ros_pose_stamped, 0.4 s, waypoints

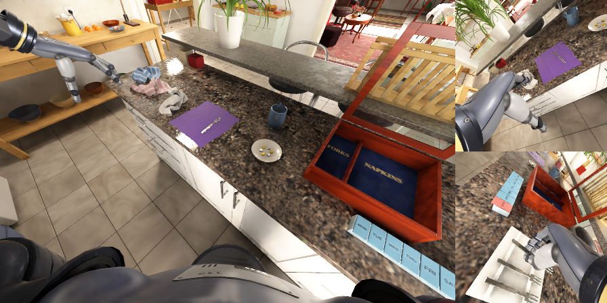R 142 -694 62, 1 0 -100, 73 68 1, 5, tips 16 34 124, 21 55 126, 4 54 125, -13 52 122, -28 52 109. L 500 420 254, 0 0 -100, -85 52 0, 96, tips 15 12 123, 21 -106 124, 4 -106 125, -13 -107 122, -28 -104 102. Base. Head 6 52. Camera 125 7 486, 62 6 -78, 10 -100 0
right_pose: {position: {x: 0.1418, y: -0.6942, z: 0.0619}, orientation: {x: 0.400, y: 0.916, z: 0.003, w: 0.003}}
right_gripper: {position: 0.0055}
right_thumb: {thumb_x: 0.0155, thumb_y: 0.0342, thumb_z: 0.1239}
right_index: {index_x: 0.0211, index_y: 0.0549, index_z: 0.1258}
right_middle: {middle_x: 0.0038, middle_y: 0.0543, middle_z: 0.1248}
right_ring: {ring_x: -0.0126, ring_y: 0.0516, ring_z: 0.1220}
right_little: {little_x: -0.0276, little_y: 0.0516, little_z: 0.1087}
left_pose: {position: {x: 0.4997, y: 0.4200, z: 0.2538}, orientation: {x: -0.490, y: 0.871, z: 0.000, w: 0.001}}
left_gripper: {position: 0.0960}
left_thumb: {thumb_x: 0.0151, thumb_y: 0.0120, thumb_z: 0.1231}
left_index: {index_x: 0.0211, index_y: -0.1057, index_z: 0.1242}
left_middle: {middle_x: 0.0040, middle_y: -0.1062, middle_z: 0.1253}
left_ring: {ring_x: -0.0125, ring_y: -0.1069, ring_z: 0.1215}
left_little: {little_x: -0.0281, little_y: -0.1044, little_z: 0.1022}
base: {forward: 0.0000, left: 0.0000, turn_left: 0.000}
head: {pan: 0.100, tilt: 0.902}

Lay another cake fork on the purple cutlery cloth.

right_pose: {position: {x: 0.1648, y: -0.6771, z: 0.1208}, orientation: {x: 0.400, y: 0.916, z: 0.003, w: 0.003}}
right_gripper: {position: 0.0000}
right_thumb: {thumb_x: 0.0148, thumb_y: 0.0459, thumb_z: 0.1200}
right_index: {index_x: 0.0200, index_y: 0.0467, index_z: 0.1227}
right_middle: {middle_x: 0.0041, middle_y: 0.0526, middle_z: 0.1240}
right_ring: {ring_x: -0.0129, ring_y: 0.0498, ring_z: 0.1215}
left_pose: {position: {x: 0.4998, y: 0.4202, z: 0.2537}, orientation: {x: -0.490, y: 0.871, z: 0.000, w: 0.001}}
head: {pan: 0.098, tilt: 0.902}
